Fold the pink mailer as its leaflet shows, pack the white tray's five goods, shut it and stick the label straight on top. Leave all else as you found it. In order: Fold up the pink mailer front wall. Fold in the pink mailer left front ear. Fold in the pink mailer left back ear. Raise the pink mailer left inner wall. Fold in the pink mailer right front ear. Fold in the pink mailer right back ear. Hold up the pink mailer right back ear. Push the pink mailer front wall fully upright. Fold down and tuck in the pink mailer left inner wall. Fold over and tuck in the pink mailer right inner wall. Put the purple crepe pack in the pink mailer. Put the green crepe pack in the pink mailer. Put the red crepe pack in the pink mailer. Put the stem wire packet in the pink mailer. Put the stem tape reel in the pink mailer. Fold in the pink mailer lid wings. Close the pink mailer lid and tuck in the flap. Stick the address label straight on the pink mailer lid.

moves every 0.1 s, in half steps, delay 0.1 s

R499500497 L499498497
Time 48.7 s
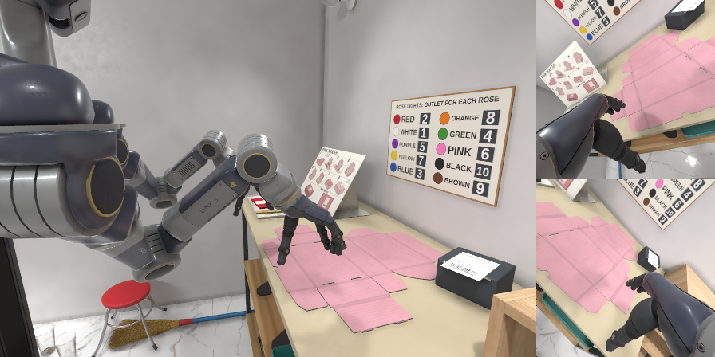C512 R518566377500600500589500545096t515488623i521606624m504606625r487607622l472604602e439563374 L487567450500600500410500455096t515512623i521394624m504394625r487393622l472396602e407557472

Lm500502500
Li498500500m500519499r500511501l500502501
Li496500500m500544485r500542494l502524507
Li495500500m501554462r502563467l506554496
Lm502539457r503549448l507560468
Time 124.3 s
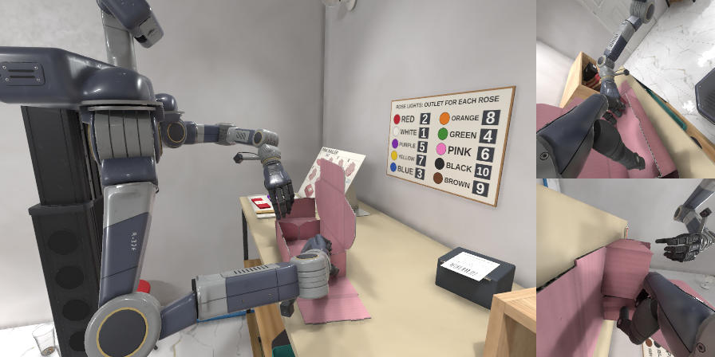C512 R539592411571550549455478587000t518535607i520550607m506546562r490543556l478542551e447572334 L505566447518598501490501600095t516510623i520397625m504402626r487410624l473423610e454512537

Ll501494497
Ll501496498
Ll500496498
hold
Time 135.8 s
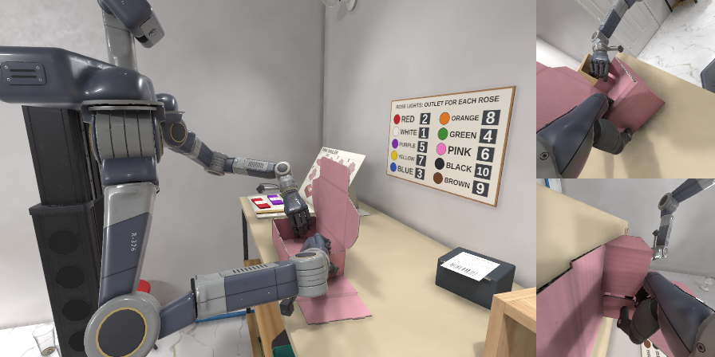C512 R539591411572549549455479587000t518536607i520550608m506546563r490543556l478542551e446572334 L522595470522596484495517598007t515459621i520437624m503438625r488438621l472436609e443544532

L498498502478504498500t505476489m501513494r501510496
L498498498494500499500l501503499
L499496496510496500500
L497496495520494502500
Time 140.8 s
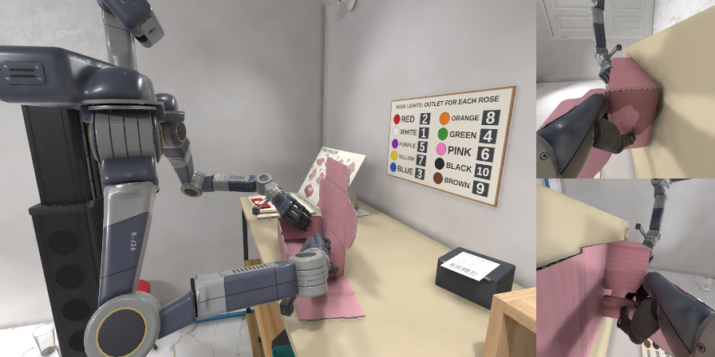C512 R539591411572549549455479587000t518536607i520550608m506546563r490543556l478542551e446572334 L529589471578559479513517598017t516467624i521433625m504437626r488436621l473439610e420561523

L504498501500504500500t503470487i499514495m500508497r500503499
L504498501t503469485i500514495m501508497r500503499
L504498501t504467482i499515494m501509496
L502500500500504498500t505464479i499517493m501511495r500503499
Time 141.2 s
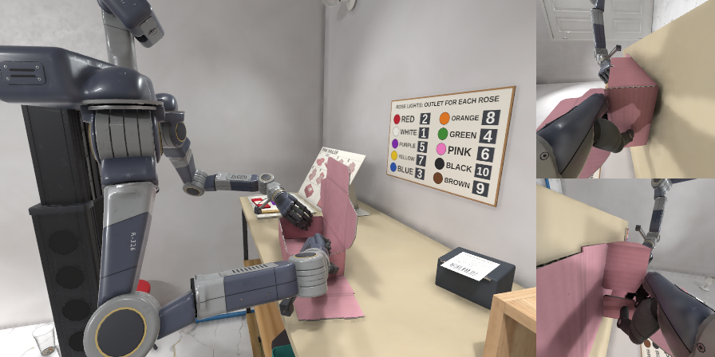C512 R539591411572549549455480587000t518536607i520550608m506546563r490543556l478542551e446572334 L530590471577560479514517598007t516462623i521439624m504440625r488439620l473439610e422561523

L502500500
L502504500498504498500t505464479i500519492m500513494l500501500
L500510500
L498514498m500512495
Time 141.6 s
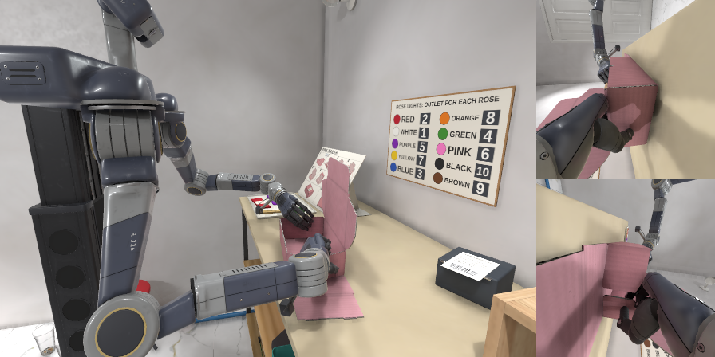C512 R539591411572549549455480587000t518536607i520550608m506546563r490543556l478542551e446572334 L531590472577560478516516597006t516461622i521439624m504440625r487439620l473440610e424560523

L496516497
L496522497500502500500
L498528498
L498532498
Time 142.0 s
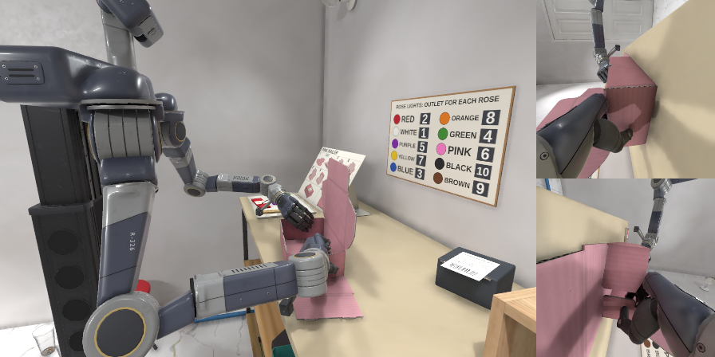C512 R539591411572549549455480587000t518536607i520550608m506546563r490543556l478542551e446572334 L531591472577560478515517597003t514460622i522442623m504442624r487440620l473440610e424561522

L498536498e500510490
L498538498e500510492
Ll500503499
hold
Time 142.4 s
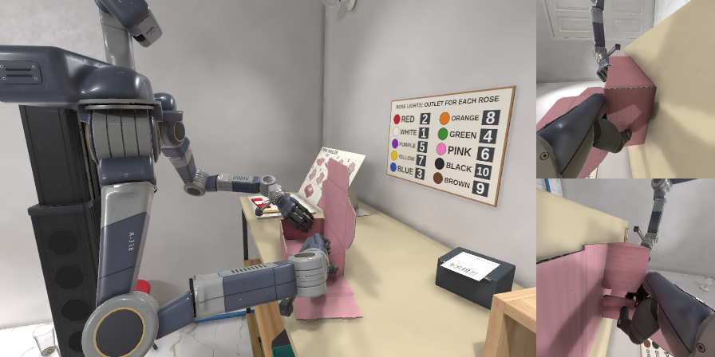C512 R539591411572549549455480587000t518536607i520550608m506546563r490543556l478542551e446572334 L531592472577560478514518597003t512460622i522442623m504441624r487439620l473440610e424561523

hold
R501498504498504508500 L500522498
R501498506496508518500 L505512497501508496500
R502498509496510522500 L507502497501510496500
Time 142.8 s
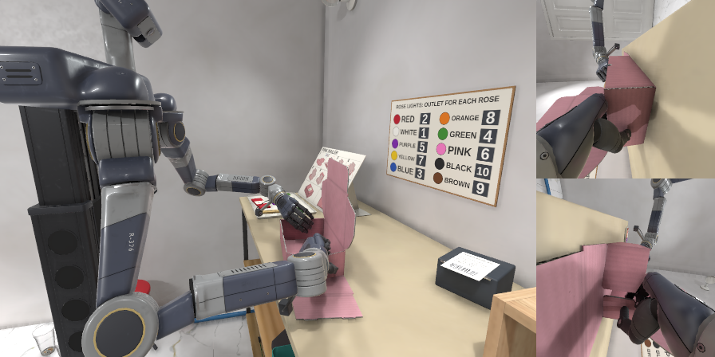C512 R539591411572551548456479588000t518536607i520550608m506546563r490543556l478542551e447572334 L531592472576561478514517598003t512460622i522442623m504441625r487439620l472441609e424561523

R502498509495510524500 L507492497
R502498509493506523500 L499492496
R501496506494504521500 L489494494497502495500
R498496508494504519500e538476481 L479496492496496497500
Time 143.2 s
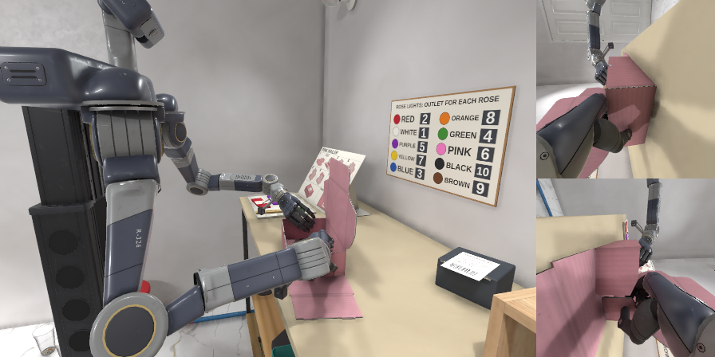C512 R539592412566563541466476591000t517536606i520550608m506546563r490543556l478542551e451569330 L533591472576561477516516597003t513460622i522442624m504441625r487439620l472443609e425560524

R498498510494504519500 L473496491498494500500m501510495l500499500
R500498512494502519500t504516491i503485488 L471498490498492500500
R502498513492500519500 L471498490498492498500e463508493
R501500515490500518500 L471498490498492498500e465506493
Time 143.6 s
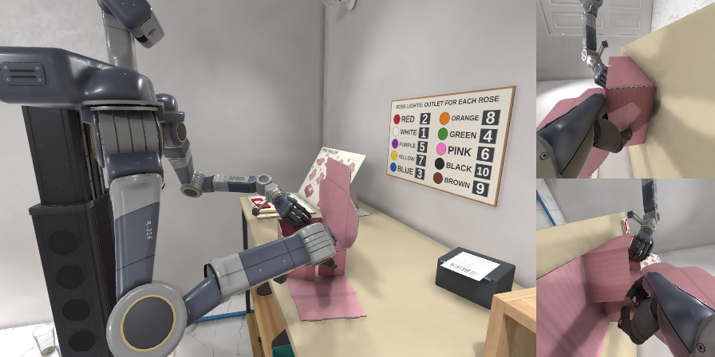C512 R539592414556575535473476593000t517536606i520550608m506545563r490543556l478542551e459564326 L528591472578560483509516598003t514460622i523442624m505441625r487439620l473442609e419562522

R499500514490502518500 L474498489498492500500
R500500512490504518500 L478498489496496499500
R500500512491508516500 L485498491496498497500
R501500515494510511500 L491504492
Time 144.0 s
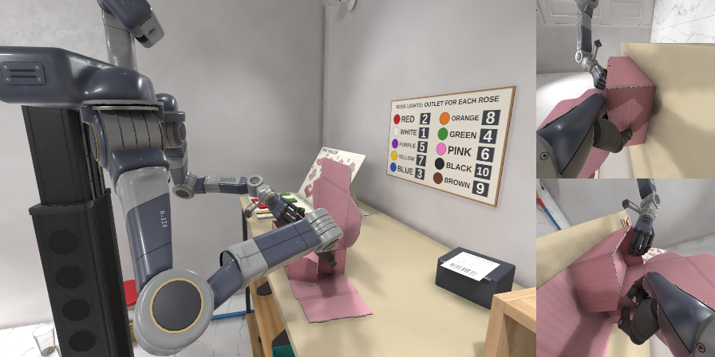C512 R539592416546584528478480595000t516536606i519550608m506546562r490543556l478542551e468559325 L524591471579560489501516599003t514460622i523442624m505441625r487439620l472442609e412563521

R501502516499512506500 L493510493498504500500t505465479l500501500
R499502516501514504500 L495514493
R501502516501514504500i504485486 L495518493
R503502517501514504500e509500506
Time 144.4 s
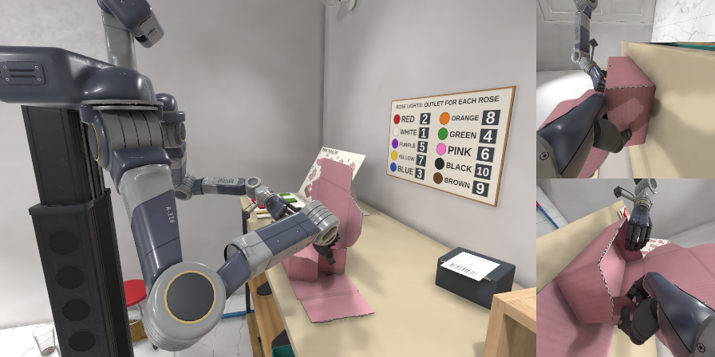C512 R539592418544587521489482598000t517535606i519550609m506546562r490543556l478542551e471558326 L523592471580560490499517599003t513460622i522442623m505441625r487439620l472443609e410564520

R503502517501512504500e509500506 L497518493t508465480l500499500
R502502513502508502500e505502505
hold
hold
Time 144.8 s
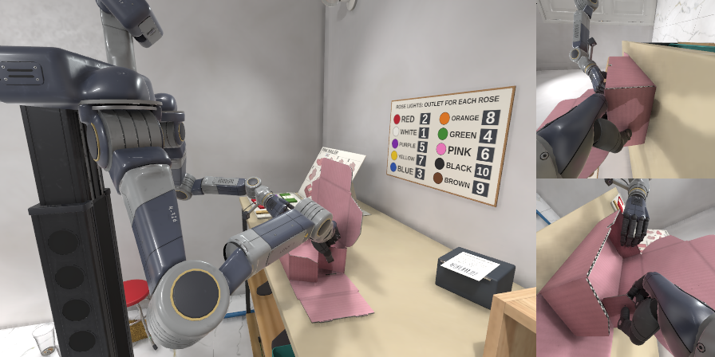C512 R540592420544588517498482598000t517535606i519551609m507546562r490543556l478542551e472558327 L523592471579560490499517598003t513460622i522442623m505441625r487439620l472442609e411564520

Rt503513494i503488490
Rt501505498i501495497
Rt500499500i500501500
Rt500498500i500502500
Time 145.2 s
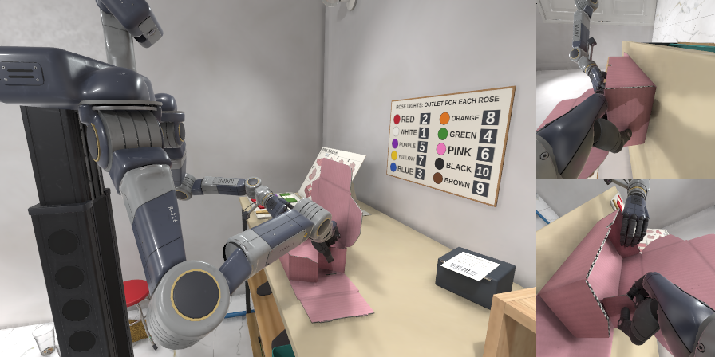C512 R540592420544588517499482598000t517535606i519551609m507546562r490543556l478542551e472558327 L523592471579560490499517598003t513460622i522442623m505441625r487439620l472442609e411564520

Rt500496501i500502500
Rt500495501i499503500
Rt499489500i498515499m500499505r500498504l501498502
Rt498483502i497522498m500498509r500499504l500499503
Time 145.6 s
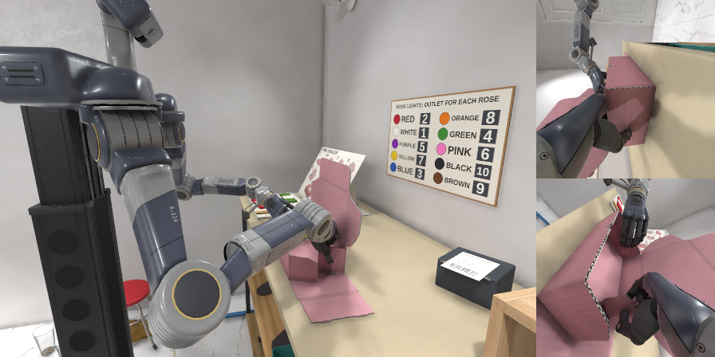C512 R540592421544588518498481598006t517529607i518555610m507545562r490543556l478542551e472558327 L523592471579560490499517598003t513460622i522442623m505441625r487439620l472442609e411564520

Rt499488503i498520498m500497509r500498507l501498505
Rt500493500m500499510l500499503
Rt500500498m499502509r500500504
Rm499501508r500500502l500500502
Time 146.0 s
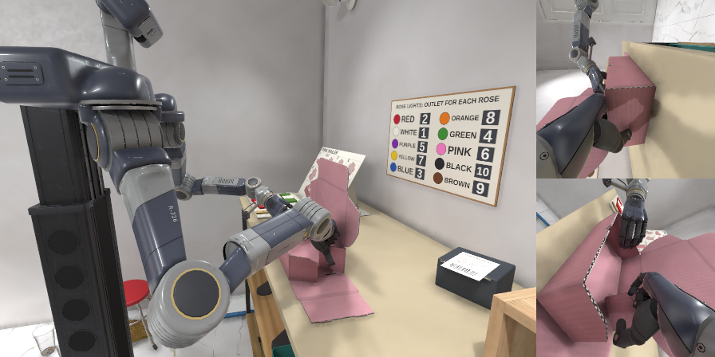C512 R539591421544588518498481598030t516515608i516578607m507543572r490540563l478540556e472558327 L523592471579560490499517598003t513460622i522442623m505441625r487439620l472442609e411564520

Rt500501499m499501507r500500502
R502504498m500500505r500500502
R503502496500500502500i500499500l500500502
R499486494501496504500i500498500
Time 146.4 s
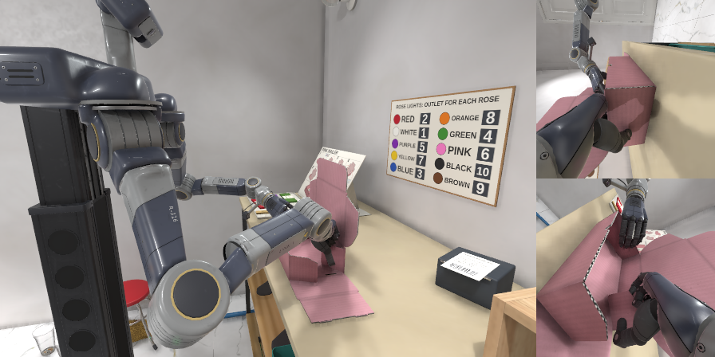C512 R540591421544588518498481598030t516516607i516579608m506544578r490540566l478540558e472558327 L523592471579560490499517598003t513460622i522442623m505441625r487439620l472442609e411564520

R495468487505492507500m500501501
R482456478506490509500l501500501
R467456471508488512500m500499496
R448468463509492514500m500499495
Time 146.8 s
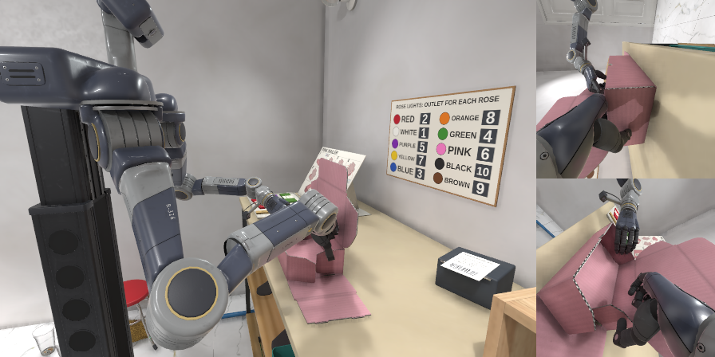C512 R537585418537590524493477597030t516516607i516577608m506545579r490541566l479539560e472556325 L523592471579560489500518598003t512459622i522442624m505441625r487438620l472442609e411564520

R435484458509494514500e438510471
R436502463510496512500e433514478
R449516471508496510500
R472530488
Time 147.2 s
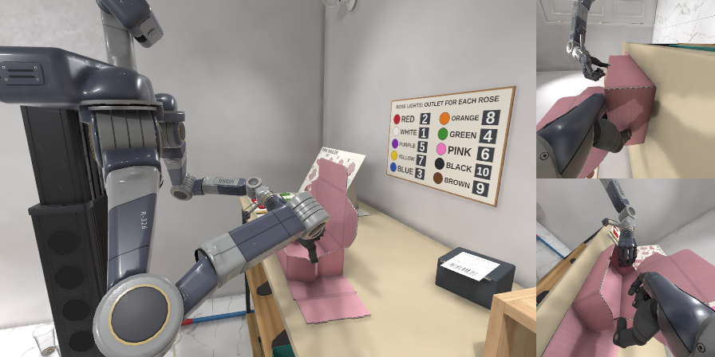C512 R524582410528591532492469595029t516516607i516577608m506544575r490541566l479539560e460558319 L523592470579560489500518598003t512459622i522442624m505441625r487438620l472442609e411564520

R494536501
R501524504
hold
hold
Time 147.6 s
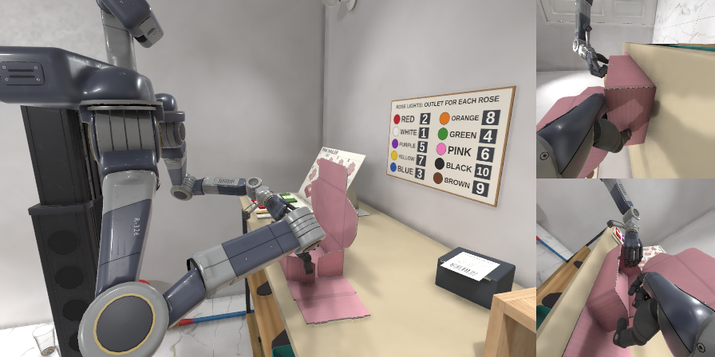C512 R522588409527591533491468594029t516516607i516577608m506544575r490541566l479539560e455561321 L523592470579560489500518598003t512459622i522442624m505441625r487438620l472442609e411564520

hold
hold
L500500500500500500500
hold
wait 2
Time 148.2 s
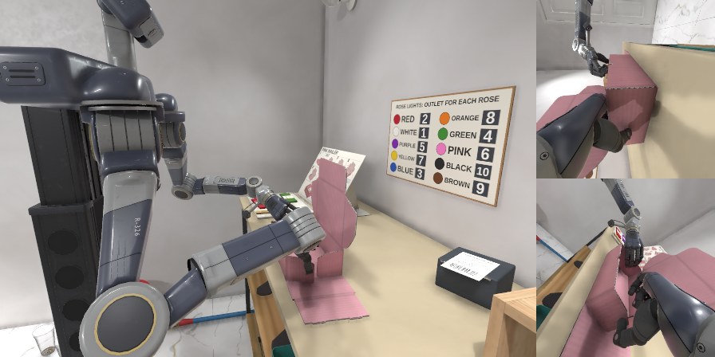C512 R522588410526591533491469595029t516516607i516577608m506544575r490541566l479539560e455561321 L523592471579561489500518598003t513459622i523441624m505440625r487438621l472442609e411564520

hold
L498498500500500500500
hold
hold
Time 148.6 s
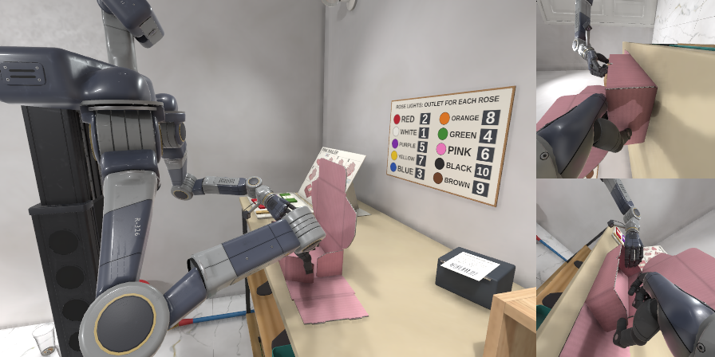C512 R522588409526591533491469595029t516516607i516577608m506544575r490541566l479539560e455561320 L523592470579561489500517598003t513459622i523441624m505440625r487438621l472442609e411564520

hold
R499500516500502500500 Lt505474487i498513495m500509496r501503499l500501500
R499500536500504500500 Lt501491497i499504499m500503499r500501500l500501500
R496498552 Lt500501500i500499500m500499500r500499500l500499500
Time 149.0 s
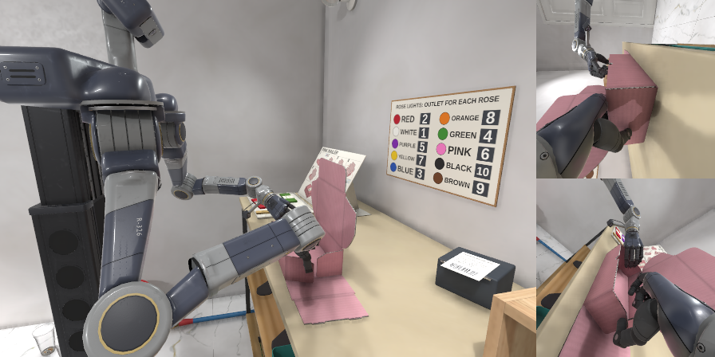C512 R522588412527591532492469595029t516516607i516577608m506544575r490541566l479539560e456561321 L523592470579561489500517598003t513459622i522441624m505440625r488438621l472442609e411564520

R491498557500502500500 Lt500502500i501498500m500498500r500498500l500497500
R479500555 Lt500503500i501497500m500497500r500497500l500495500
R468500549 L498500500t500503500i500496500m500496500r500496500l500495500
R465498534e500506508 L498504500500504498500t501516501i500486501m500489500r500488500l499486501
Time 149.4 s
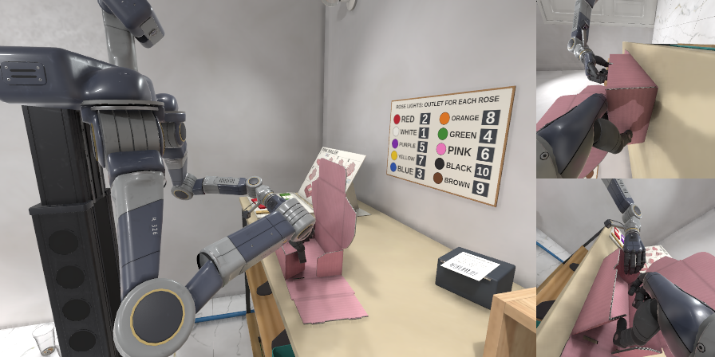C512 R519588424527591532494469595029t516516607i516577608m506544575r490541566l479539560e460563325 L523592471579561489500518598010t513462622i523438624m505437625r488435621l472438609e411564520

R471496521 L498506498501506496500t501520502i499482501m500486500r500487501l500484500
R486480507 L502500498503506496500i500485501l500487500
R503462495 L504494499502506498500t501509501i498492500m499495500r500497500l501493500
R519444477500498500500 L504492499500504498500i499499500l501497500
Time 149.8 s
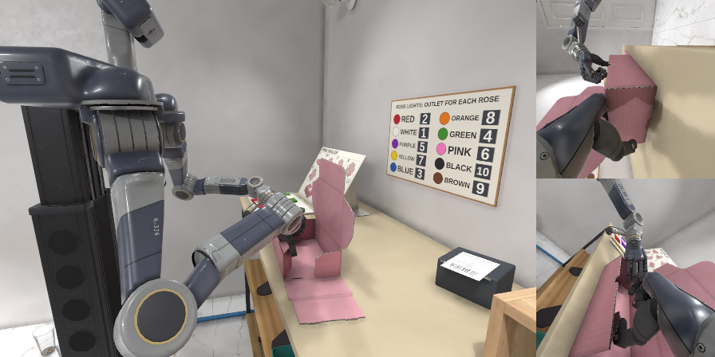C512 R515586428527591532494469595029t516516607i516577608m506544575r490541566l479539560e461563326 L524592470579560487504517598043t514480624i523420625m505424625r487422622l472423609e412564520

R529438457498496502500 L504486499500504500500i499503500
R537458428495494505500 L498474498500500508500i500504500
R542486402495490507500 L493460496501496516500
R546498391494490509500e502468468 L491452494504494523500e532446553
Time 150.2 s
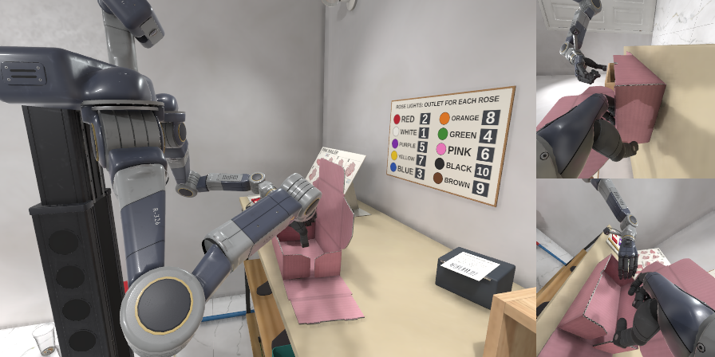C512 R522575416524592530491471595029t516516607i516577608m506544575r490541566l479539560e466557321 L524588470576563486504517598047t515484625i521421625m504422625r487422621l473420609e415562523

R544502391494490509500e509466473 L491450492504494529500e546432556
R541514398492490511500e512470482 L492450490504492531500e554430547
R537530407491492513500e515476489 L494454491504492531500e554434537
R527550426493496513500e515488497 L495462493503494527500e548444526
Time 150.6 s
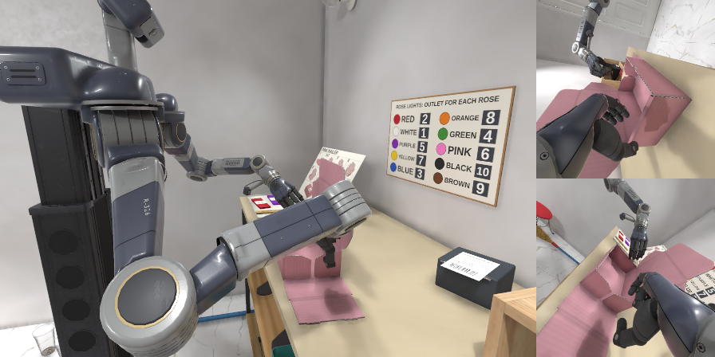C512 R531577393514595527486475596029t516516607i516577608m506544575r490541566l479539560e466551316 L522578469561579491496514599047t515484625i521422625m504422625r487422621l473420609e423548534

R518564440493498515500 L496470491502494523500
R511570453493500515500 L498482479502494521500
R510570459493500515500 L501492465504494523500
R506558469493500513500 L505498456503492527500
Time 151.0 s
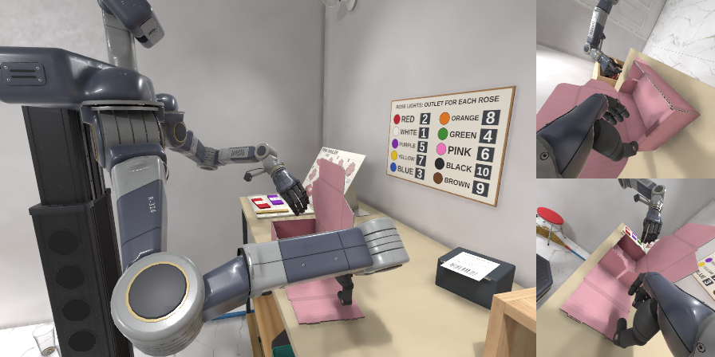C512 R535591380503597524487477596029t516516607i516577608m506544575r490541566l479539560e468550316 L521573465546589495489511599047t515484625i521422625m504422625r487422621l473420609e434538538

R505538476496500507500 L505498452504490531500
R502518488497500504500 L506498450504490533500e580460477
L504500448504490531500e577464471
L504514450504492529500e568480465
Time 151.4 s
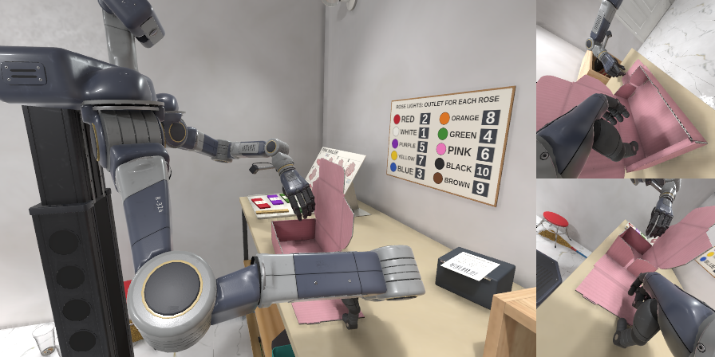C512 R536599376498598521488478597029t516516607i516577608m506544575r490541566l479539560e471550318 L522573456527596500482505598047t515484625i521422625m504422625r487422621l473420609e450530535

L505532456503492527500e557498460
L502558472501494516500e531518469
L498578487e506536481
Re503494496 L497582495500500500500e495542485
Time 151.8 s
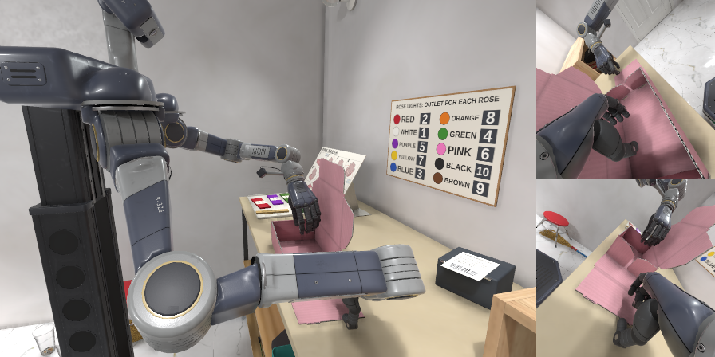C512 R536599376498598521488479597029t516516607i516577608m506544575r490541566l479539560e471550318 L523583447508600503476499597047t515484625i521422625m504422625r487422621l473420609e462528527

L498576498e495540485
L498560498e495532487
L498542500e496522491
L498530502e497516493
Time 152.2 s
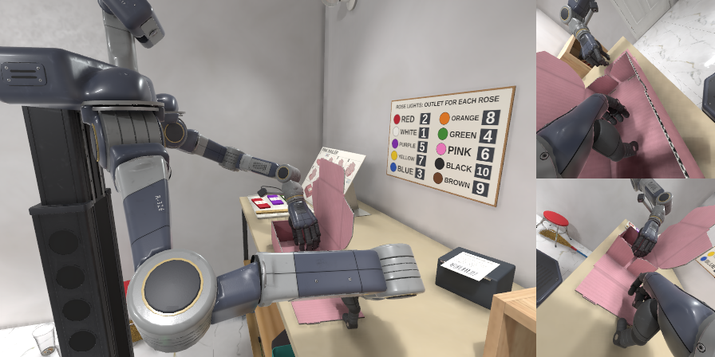C512 R536598376498598521488479597029t516516607i516577608m506544575r490541566l479539560e471549318 L523598446508600503476499597047t515484625i521422625m504422625r487422621l473420609e461537524

L497528504e497514493
L497528505i499498501
hold
hold
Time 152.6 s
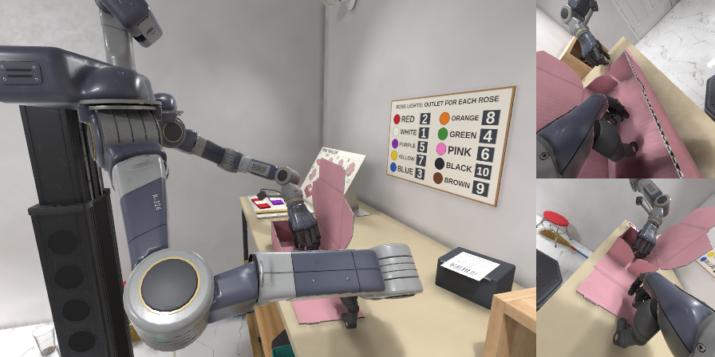C512 R536598376498598521488479597029t516516607i516577608m506544575r490541566l479539560e471549318 L523598445509600502475500597046t514485624i521424625m504422625r487422621l473420609e460538524

Lt502499500i500497501
R500502500 Li500496501
R492510500500502500500
R485518501500504500500 Lt503498500i500495501
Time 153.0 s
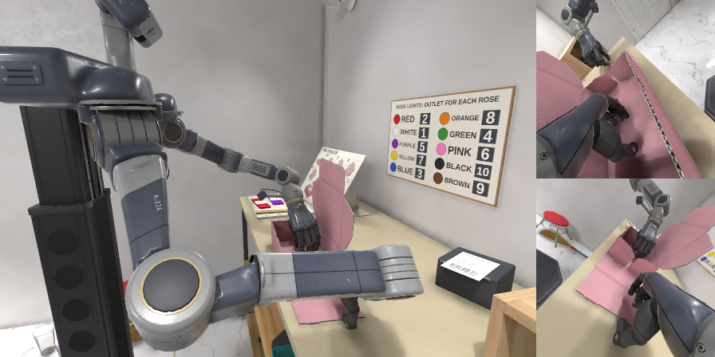C512 R536599376498598521488479597029t516516607i516577608m506544575r490541566l479539560e471549318 L523599445509600502476501597046t514485624i521424625m504422625r487422621l473420609e460538524

R485520501500506500500
R487518504500506500500
R490510510 Li500495502
R495508517 Lt503498501i500494502
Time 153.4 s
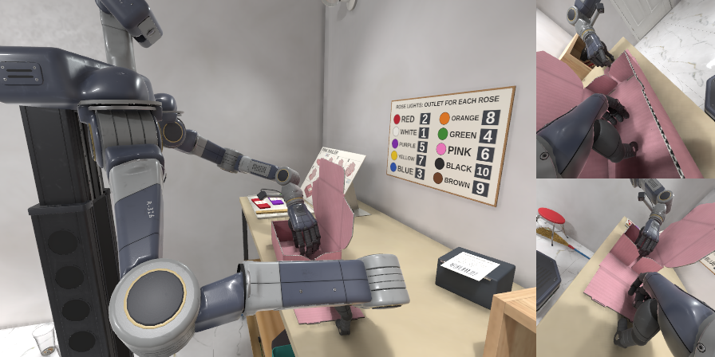C512 R533602376499598521492479597029t514517607i516577608m506544575r490541566l479539560e467552318 L523599445509600501476501597046t514485624i521424625m504422625r487422621l473420609e460538524

R496508522
R497508524t502499501 Li501493501
R498504518 Lt504498500
R497502516500500502500t502500500 Li501493501
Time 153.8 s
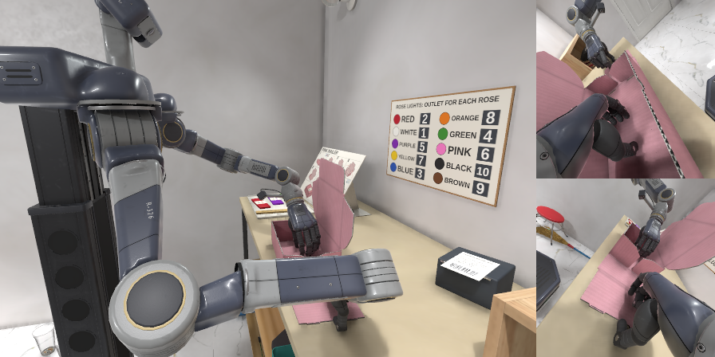C512 R532602379500598520493480598031t515515607i516577608m506544575r490541566l479539560e467553318 L523598445509600501476501597046t514484625i521424625m504422625r487422621l473420609e460539524

R497500516492500500500 Li500492501
R497500516480498500500t502503499e514480491 Li500491501
R495496515470498498500
R495492515466500497500t502505498 Li500491501
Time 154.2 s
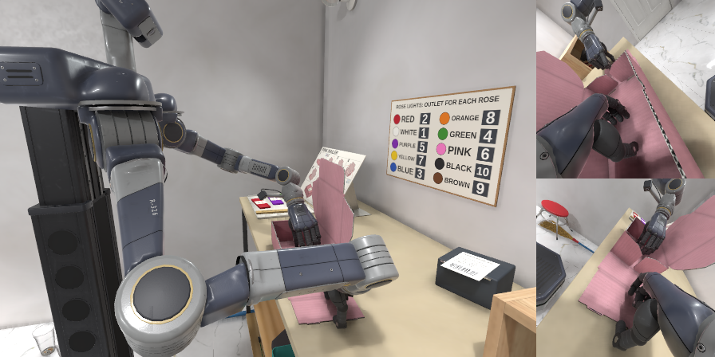C512 R532602379500599512492488599033t516513608i516577608m506544575r490541566l479539560e469551317 L523598445509600501476501597046t515485624i522424625m504422625r487422621l473420609e460539524

R497490516464500499500 Lt503497500i499490501
R497490516464500499500t502506497
R494486519464500497500t501506497
R493480525464500497500e551456512 Li499489501
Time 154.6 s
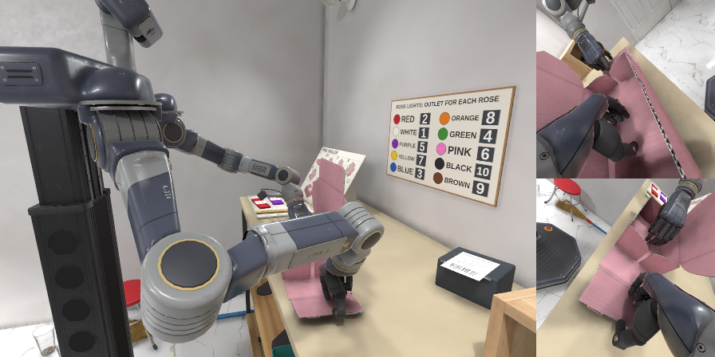C512 R532600379502598481493519598031t517514608i516577608m506544575r490541566l479539560e476544317 L523598445508600501476501597046t515484624i521424625m504422625r487422621l473420609e460539524

R493472537470500498500t501505496e555456519
R490466549478500500500t501506496e554464527
R488468563485500501500t500506495e550474534 Lt504497500i500488501
R488476571490498500500t500507495e547482540
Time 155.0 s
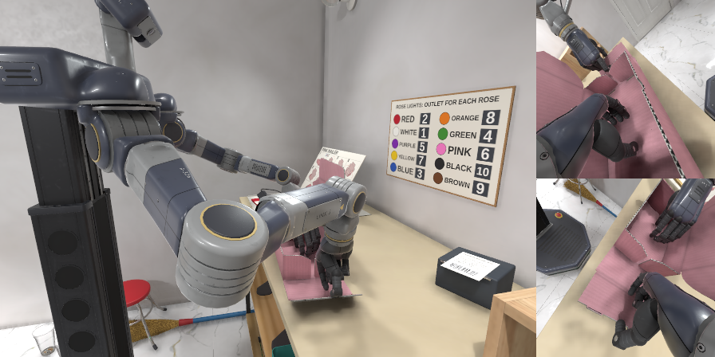C512 R532593383504592461494539592032t516513609i516577608m506544575r490541566l479539560e486535320 L523598445509600501476501597046t514484624i521424625m504422625r487422621l473420609e460539524

R488492571494498501500e539492540 Li500487501
R488504559t500508495
R494504529509500504500
R498496498522500504500
